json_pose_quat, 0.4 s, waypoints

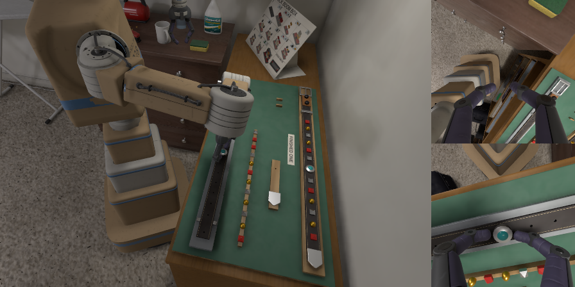R 336 -284 30, 0 0 -100, 71 70 0, 36, tips 0 -28 130, 0 25 130. L 308 236 213, 0 0 -100, 100 1 0, 25, tips 0 21 146, 0 -20 147. Base. Camera 102 -813 757, 23 61 -76, 95 -31 4
{"right": {"position": [0.336, -0.284, 0.030], "rotation": [0.001, -0.388, -0.922, 0.001], "gripper": 0.036, "thumb": [0.000, -0.028, 0.130], "index": [0.000, 0.025, 0.130]}, "left": {"position": [0.308, 0.236, 0.213], "rotation": [0.000, -0.705, -0.710, 0.000], "gripper": 0.025, "thumb": [0.000, 0.021, 0.146], "index": [0.000, -0.020, 0.147]}, "base": [0.000, 0.000, 0.000]}

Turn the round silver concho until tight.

{"right": {"position": [0.335, -0.284, 0.031], "rotation": [0.002, 0.041, -0.999, 0.000], "gripper": 0.038, "index": [0.000, 0.026, 0.130]}, "left": {"rotation": [0.001, -0.704, -0.710, 0.000]}}
